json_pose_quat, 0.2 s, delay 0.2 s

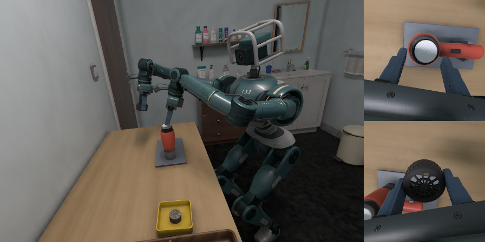R 599 -168 249, 25 2 -97, 3 -100 -1, 57. L 517 8 215, 30 -14 -94, -43 -90 0, 54. Base. Camera 733 777 530, -32 -87 -38, -92 38 -9
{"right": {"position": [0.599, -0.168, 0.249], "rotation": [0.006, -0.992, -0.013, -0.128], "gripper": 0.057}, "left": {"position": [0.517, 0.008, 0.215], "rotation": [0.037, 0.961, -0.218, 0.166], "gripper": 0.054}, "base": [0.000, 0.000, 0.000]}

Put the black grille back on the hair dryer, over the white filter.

{"right": {"position": [0.572, -0.071, 0.241], "rotation": [0.004, -0.988, -0.143, -0.061], "gripper": 0.047}, "left": {"position": [0.443, 0.059, 0.238], "rotation": [0.032, 0.968, -0.195, 0.153]}}
